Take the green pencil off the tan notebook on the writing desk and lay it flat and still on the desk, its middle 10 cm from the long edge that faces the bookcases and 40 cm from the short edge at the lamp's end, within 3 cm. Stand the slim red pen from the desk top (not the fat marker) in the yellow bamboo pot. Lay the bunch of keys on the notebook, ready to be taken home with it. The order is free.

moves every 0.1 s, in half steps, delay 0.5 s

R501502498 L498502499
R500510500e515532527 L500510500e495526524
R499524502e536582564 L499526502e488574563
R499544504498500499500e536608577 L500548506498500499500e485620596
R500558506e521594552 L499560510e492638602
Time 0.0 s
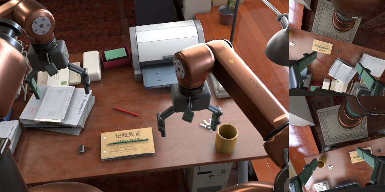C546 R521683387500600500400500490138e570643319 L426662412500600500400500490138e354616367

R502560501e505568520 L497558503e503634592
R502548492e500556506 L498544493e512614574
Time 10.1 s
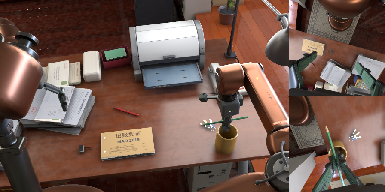C546 R563732427510600501489500599002e577674342 L407675406500600500401500490138e331643376

R503542503500500506500
R506570502499500510500
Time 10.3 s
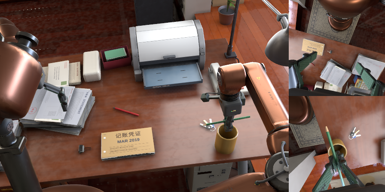C546 R564732427510599501489500599002e577674342 L407675406500600500400500490138e331643376

R504584501498500514500
R502578501500500515500
R502560499501500511500
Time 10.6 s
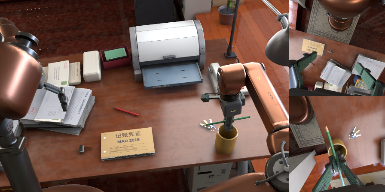C546 R564733427510600501489500599002e577674342 L407675406500600500400500490138e331643376

R502532499
R501514498501500502510
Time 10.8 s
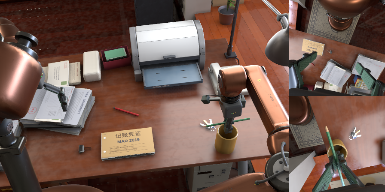C546 R564738427507600500490500599002e577675342 L407675406500600500400500490138e331643376

R500506500500500500507
hold
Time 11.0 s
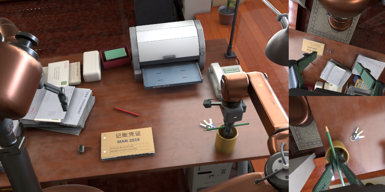C546 R564746427502600499489501599002e577675342 L407675406500600500401500490138e331643376

hold
R499498498
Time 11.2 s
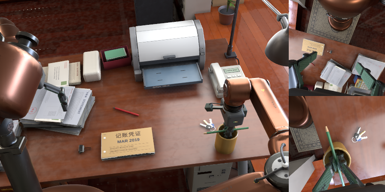C546 R565749427500600500489500599002e578675342 L407675406500600500401500490138e331643376

R499488498501500498500
R498472499501500496500
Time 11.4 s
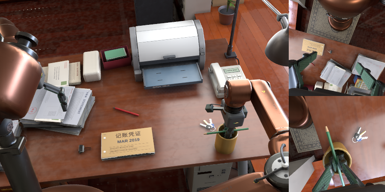C546 R565750427500600500489500599013e578675342 L407675406500600500401500490138e331643376

R498452499500500494500
R498440499500500492500
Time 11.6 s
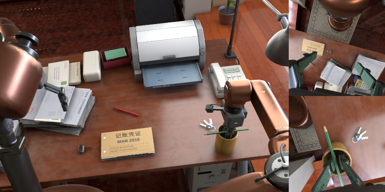C546 R565750427500600500489500599013e578675342 L407675406500600500401500490138e331643376

R498442499
R501454498500500494500
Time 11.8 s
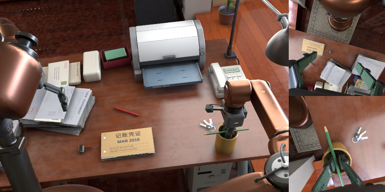C546 R564749427500600500489500599013e577675341 L407675406500600500400500490138e331643376

R501474498
hold
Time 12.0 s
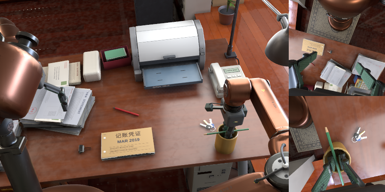C546 R564745427502600500489500599013e577675341 L407675406500600500401500490138e331643376

hold
hold
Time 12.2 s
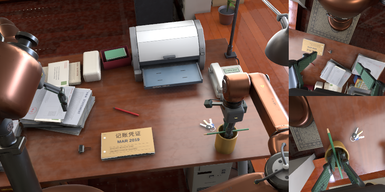C546 R564740427504600501489500599013e577674341 L407675406500600500401500490138e331643376

R500500500500500500487
hold
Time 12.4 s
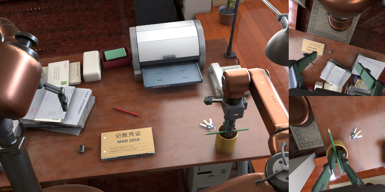C546 R564736427506600501489500599013e577674341 L407675406500600500400500490138e331643376

hold
hold
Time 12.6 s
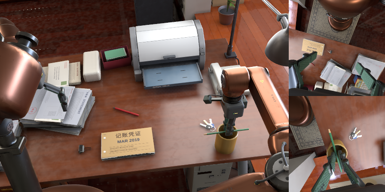C546 R564736427506600500489500599013e577674342 L407675406500600500400500490138e331643376

hold
hold
hold
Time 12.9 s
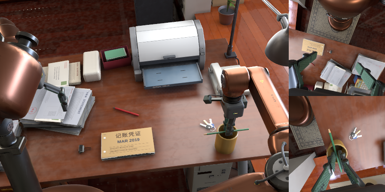C546 R564736427506600500489500599012e577674342 L407675406500600500400500490138e331643376

hold
hold
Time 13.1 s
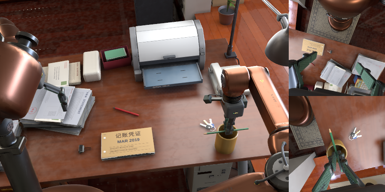C546 R564736427506600500489500599007e577674342 L407675406500600500400500490138e331643376

hold
hold
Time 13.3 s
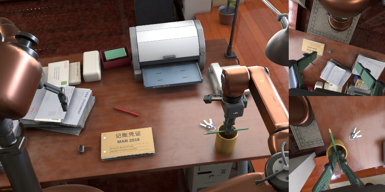C546 R564736427506600500489500599006e577674342 L407675406500600500401500490138e331643376

hold
R498482499
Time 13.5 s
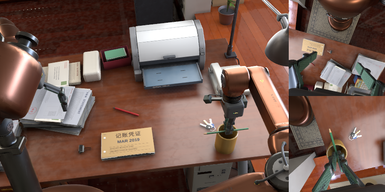C546 R564736427506600500489500599006e577674342 L407675406500600500401500490138e331643376

R492464500
R462448502
R430448505
R397464510
R380484511e494526563
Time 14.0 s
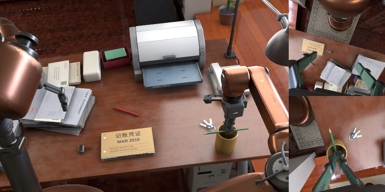C546 R564734427506600500489500599006e577674342 L407675406500600500401500490138e331643376

R374508512
R378526511
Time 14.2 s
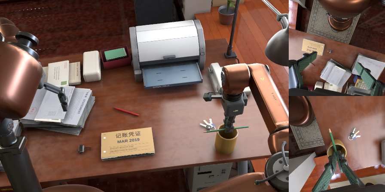C546 R561729427506600501490500599006e577674342 L407675406500600500401500490138e331643376

R391554510
R408580509
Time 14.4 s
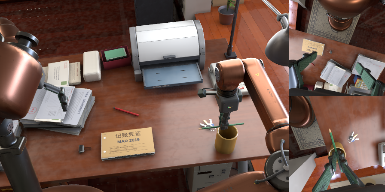C546 R551726428506600501489500599006e577676346 L407675406500600500401500490138e331642376

R432602505
R453614503
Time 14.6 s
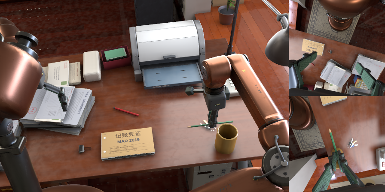C546 R543726429506600501489500599006e576679352 L407675406500600500401500490138e331642376

R473614501
R485604500
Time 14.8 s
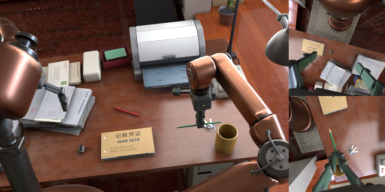C546 R533730430507600500489500599006e575682359 L407675406500600500400500490138e331642376

R494580500
R498556499502500501500
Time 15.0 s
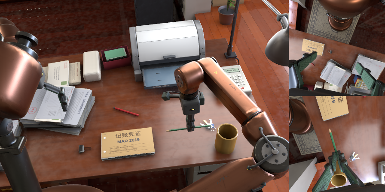C546 R525738431507600500490501599006e574685363 L407675406500600500400500490138e331642376

R500530500
hold
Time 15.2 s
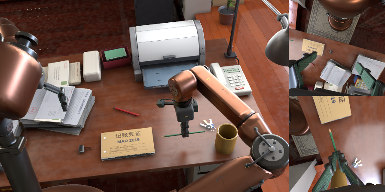C546 R522749431506600500489501599006e574688365 L407675406500600500401500490138e331642376

hold
hold
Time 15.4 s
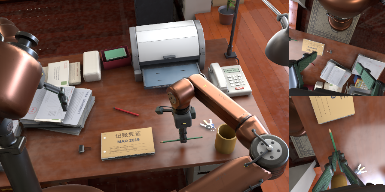C546 R522757431506600500489501599006e574690365 L407675406500600500401500490138e331642376

R501500498500500500516
hold
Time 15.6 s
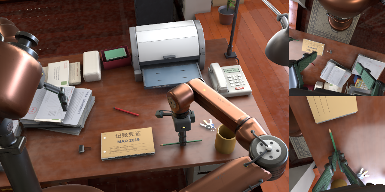C546 R522760431506600501489500599006e574691365 L407675406500600500401500490138e331642376

hold
R500502500
hold
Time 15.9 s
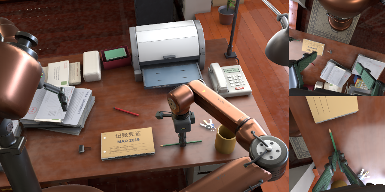C546 R522760431506600501489500599006e575691365 L407675406500600500401500490138e331642376

hold
hold
